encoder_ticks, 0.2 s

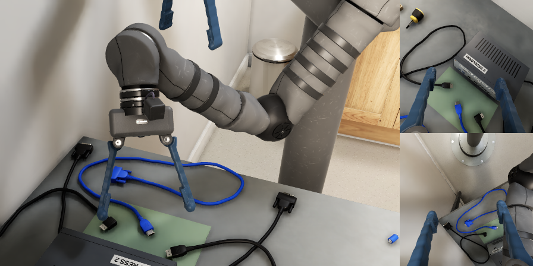R joints 110 1 -96 96 140 -99 87, 400 115 278, 0 0 -100, -59 80 0, 124. L joints 32 2 7 100 21 -152 121, 541 451 142, 7 60 -79, 100 -4 6, 124. Camera 561 919 664, -17 -76 -62, -98 22 0
3303,2060,954,3141,3643,919,3033,124,2408,2076,2129,3189,2289,322,3421,124

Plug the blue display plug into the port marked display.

3303,2061,954,3141,3643,919,3033,124,2364,2054,2085,3169,2369,328,3448,124
